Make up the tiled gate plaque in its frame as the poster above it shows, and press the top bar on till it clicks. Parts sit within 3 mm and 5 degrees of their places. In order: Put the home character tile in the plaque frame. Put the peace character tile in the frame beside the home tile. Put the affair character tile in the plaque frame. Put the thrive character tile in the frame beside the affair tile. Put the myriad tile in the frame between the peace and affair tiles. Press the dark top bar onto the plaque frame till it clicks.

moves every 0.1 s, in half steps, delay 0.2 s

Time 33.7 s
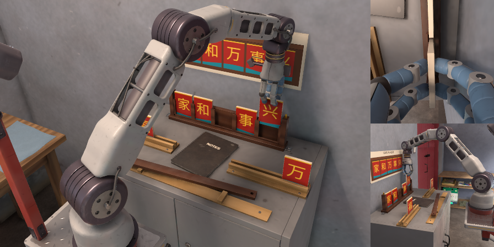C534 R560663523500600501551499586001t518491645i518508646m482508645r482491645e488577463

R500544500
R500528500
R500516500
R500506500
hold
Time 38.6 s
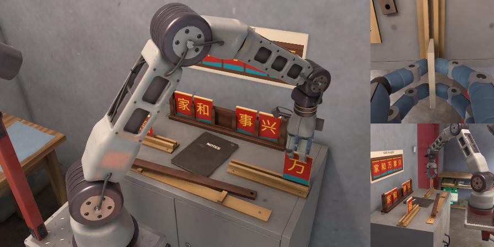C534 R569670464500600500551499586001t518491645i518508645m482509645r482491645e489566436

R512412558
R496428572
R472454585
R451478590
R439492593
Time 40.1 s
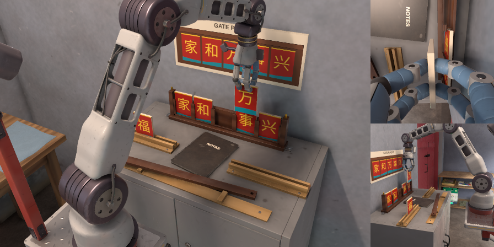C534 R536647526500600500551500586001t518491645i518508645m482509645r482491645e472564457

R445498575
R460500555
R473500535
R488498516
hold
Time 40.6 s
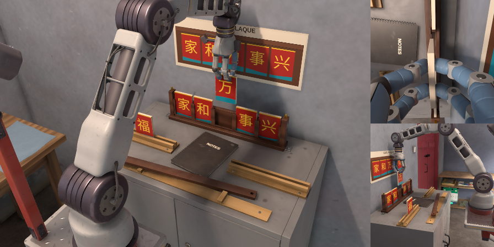C534 R522647545500600500551500586001t518491645i518508645m482509645r482491645e468567468

hold
hold
R502514498500502502500
R504530499500504502500
R504540499
R500538498i500465477m500467479r500534478
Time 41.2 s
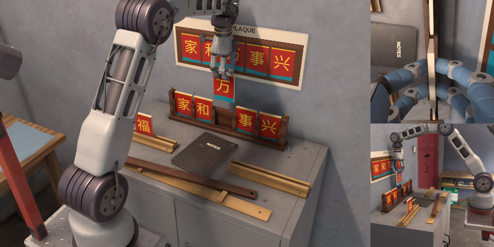C534 R521648546500600500552500586001t518491645i518508645m482509645r482491645e468568469

R500536500
R500534500
R500542500
R500554500
R500564500
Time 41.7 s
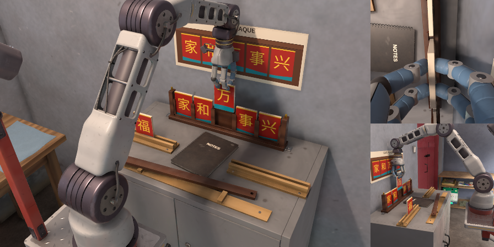C534 R522658546499600500553500585001t518491645i518508645m482509645r482491645e469570470

R500564500
R500556500
R500544500
R500528500
R500518500
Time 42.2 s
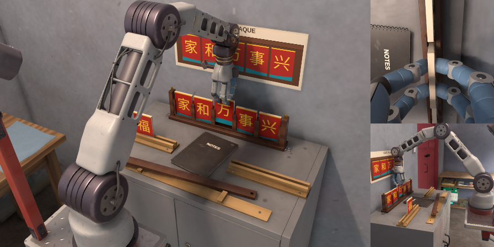C534 R522673546499600500553501585001t518491645i518508645m482509645r482491645e472573474

R500508500
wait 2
Rt500513493i500480490m500482491r500518491
R500502500t500500501i500499500m500499500r500501500
R500498500t500499500i500501500m500501500r500499500
R500496500
R500484498t500500499i500500499m500500499
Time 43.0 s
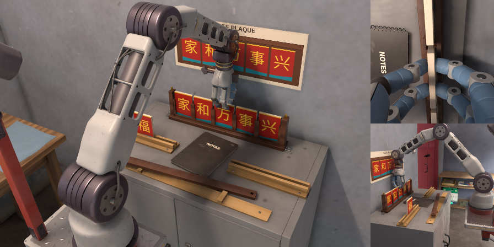C534 R522677546499600500553500585003t518490645i518509646m482510645r482490645e473574475

R498468498t500500499i500500499m500500499r500500499
R493448489t500496500i500504500m500504500r500496500
R483440474t500490501i500511501m500510501r500490501
R469452447502498500500t500487501i500514501m500513501r500487501
R456476423502496500500t500487501i500514501m500514501r500486501
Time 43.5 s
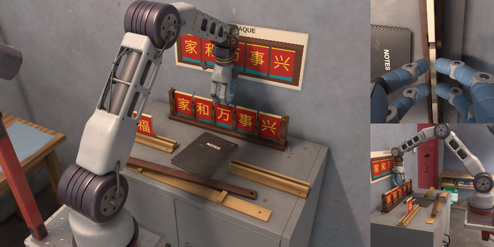C534 R521671545499600500553500585008t518488645i518511645m482512645r482489645e471572473

R449500412502494500500r500490501
R448516410502494500500t500495500i500506500
R447528412502496502500r500497500
R447532412502496502500
R449536414502494500500
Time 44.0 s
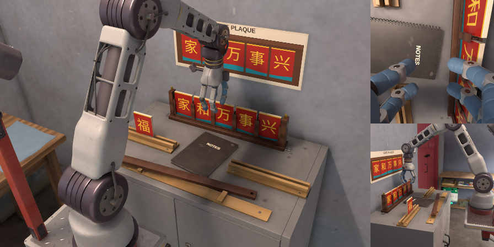C534 R510666526499600502550498587041t518471647i518528647m482528646r482472647e461559457

R451538415502494500500
R451538415
R451538417502496500500
R449538416502494500500
R451538417502494500500
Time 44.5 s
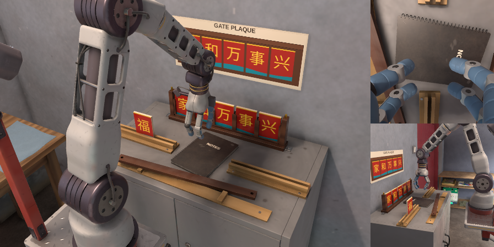C534 R497675504499600505546497589043t518470646i518530647m482529646r482471646e452552443

R454534421502496500500
R459530432502496500500
R470522452502494502500
R482512469
R492506487500498500500
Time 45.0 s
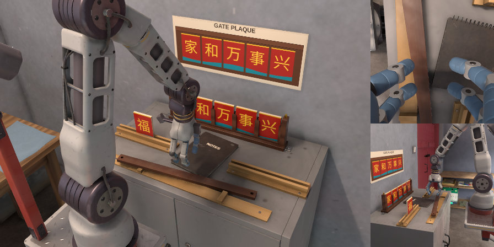C534 R485685483499600507542494591043t518470646i518530647m482529646r482471646e445549433

R499502496
hold
hold
R500516502
R499536504
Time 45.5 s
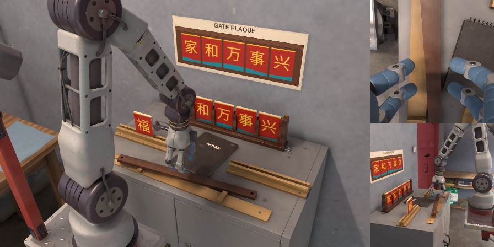C534 R482686479498600508540494592043t518470646i518530647m482529646r482471646e444548431

R497550506
R497552506
R497542504
R500530502t500501500i500498500m500499500r500501500
R500516502t500505500i500495500m500496500r500505500
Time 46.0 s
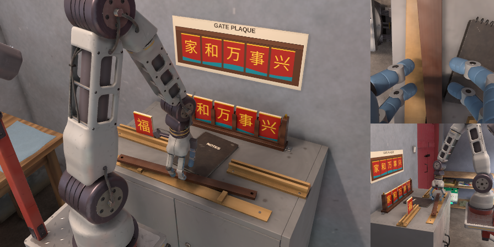C534 R482695480498600507540494591043t518470646i518530647m482529646r482471646e451551439

R500510502t500508500i500492500m500492500r500508500
R500504500t500510500i500490500m500490500r500510500
Rt500509497i500485496m500486496r500514496
R500500500t500522490i500467485m500468485r500532485
Rt500534480i500453468m500453468r500547468
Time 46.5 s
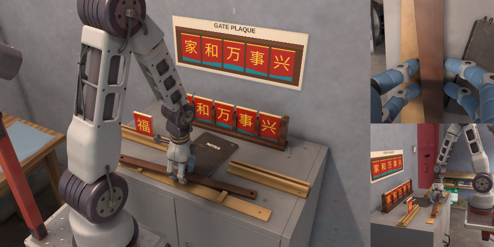C534 R482700480498600507540494591029t518478646i518523647m482522646r482478647e455553443

R500500500t500537478i500451465m500451465r500549465
Rm500452466
Rt501535479r500548466
R500496500
R500492500
R500484500
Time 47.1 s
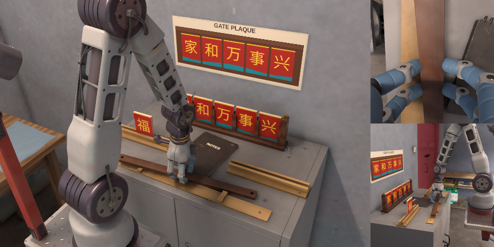C534 R482700480498600508540494591023t518481645i518519645m482520645r482481645e455553443

R500472500
R500448500
R502426502
R507410511
R515404524
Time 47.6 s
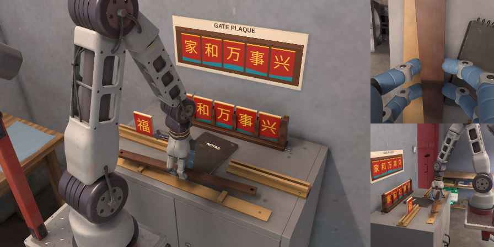C534 R482694480498600508540494591023t519481645i518519645m482519645r482481645e450550438

R527410542
R537422557498502500500
R545442573498504500500
R548458581498506498500
R553476588498508498500
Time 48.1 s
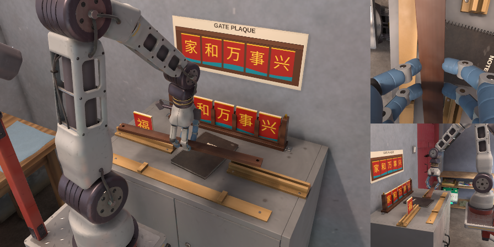C534 R487671488498600507540494591023t519481645i518519645m482519645r482481645e440548428

R554486590498508498500
R556494592500508500500
R556498592500508498500
R556500590498508498500
R553500588498506498500
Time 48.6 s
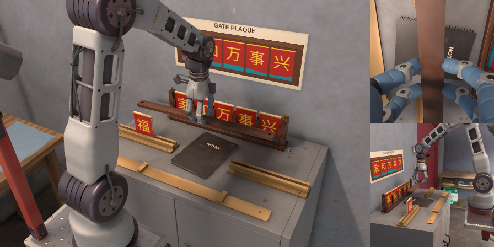C534 R501664511500600505546495589023t519481645i518519645m482519645r482481645e451552443

R548500579500506498500
R540500566500506498500
R528498546500506498500
R516498528500504498500
R509498511
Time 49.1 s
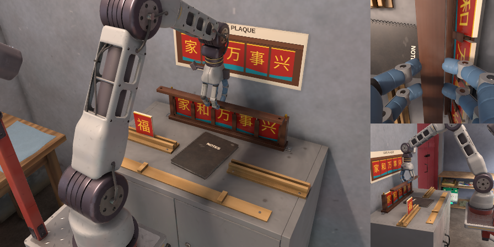C534 R514665532501600504552496586023t519481645i518519645m482519645r482481645e463561460

R503500505
hold
hold
R510500515
R520502531500498500500
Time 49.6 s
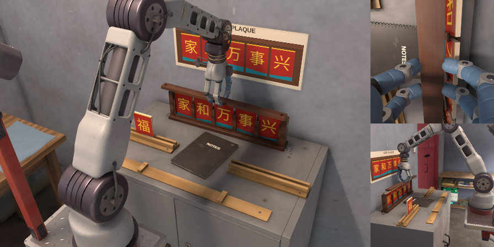C534 R516665536502600504553496585023t519481645i518519645m482519645r482481645e464563463

R527506542500496500500
R525506540500496500500
R518508529
R510510514
R503510505
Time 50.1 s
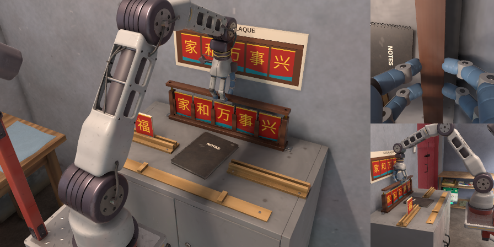C534 R521666545502600504551496586023t519481645i518519645m482519645r482481645e468568469

R500514500
R498516500
R500518500
R500518500
R500516500
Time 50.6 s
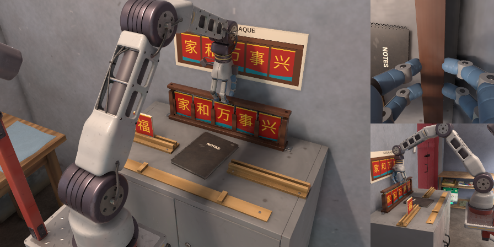C534 R522669546502600504551496586023t519481645i518519645m482519645r482481645e470570471

R500510500t499535480i501451465m501452466r501548466
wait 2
R502508500
R502514500
R502520500
R502524500i501452466m501452467r501548467
R502526500
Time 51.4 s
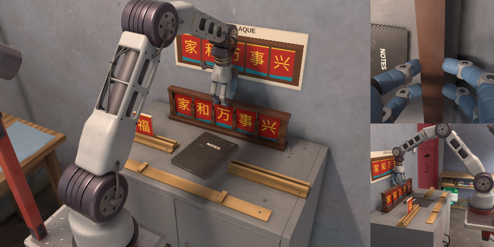C534 R522672546502600504551496586023t518481645i518519645m482519645r482481645e470571472

R502528500
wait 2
R502516500
R502504500
R502498500
R502494500
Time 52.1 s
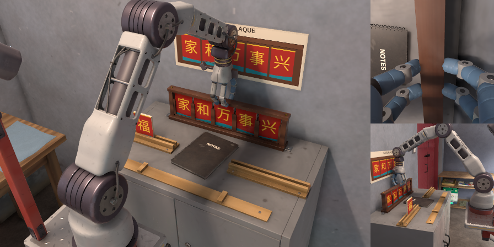C534 R522672546502600504551496586023t518481645i518519645m482519645r482481645e471571472

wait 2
R502498500t500519492i500472487m500472487r500528487
Rt501500500i500499500m500499500r500501500
Rt500499500i500500501m500500501r500500501
R502496498i500501500m500501500r500501500
R500486498507500495500t500500499r500501499
R499472496514500490500i500500499m500500499r500501499
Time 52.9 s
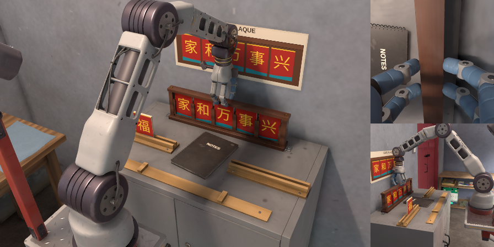C534 R522672546502600504551496586027t518478646i518521646m482521646r482478646e470571472

R493448489520500485500t500497499i500503499m500503499r500498499
R485434480527500481500t500497501i500505500m500504500r500496500
R471428462531500480500t500496501i500505501m500505501r500495501
R461438446529500480500t500497501r500496501
R460450440529500478500t500498501i500502501m500503501
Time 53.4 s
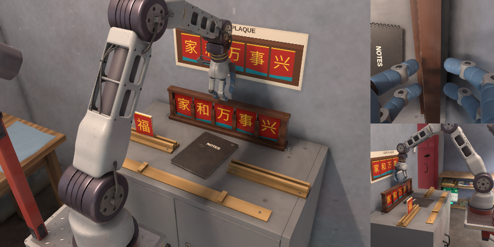C534 R521662544512598518550479584032t518476645i518524645m482524645r482477645e463562462

R461462446529500478500
R471476462531500480500i500501500r500499500
R481488475529500482500t500499500i500501500
R494496487518500486500
R499498496
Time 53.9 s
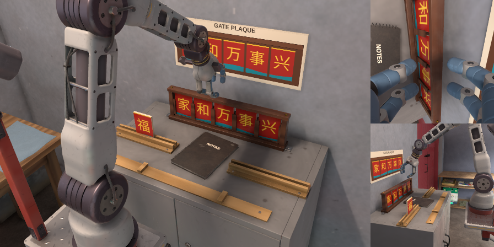C534 R512649532530585543543447574038t518473646i518527647m482527646r482473646e445549437

hold
hold
hold
hold
hold
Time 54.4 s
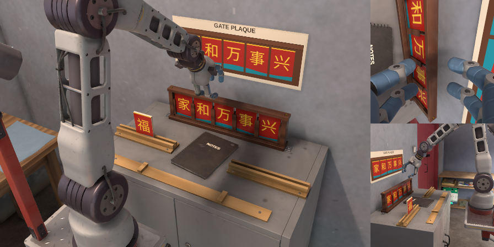C534 R511648530535579550539439569040t518472646i518528647m482528646r482472646e442548433

hold
hold
hold
hold
hold
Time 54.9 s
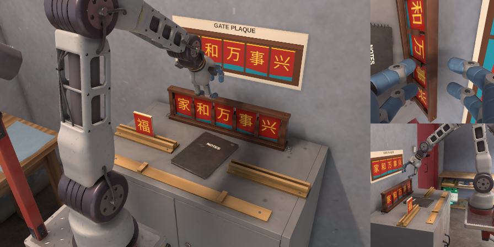C534 R511648530535579550539439569040t518472646i518528647m482528646r482472646e442548433

done
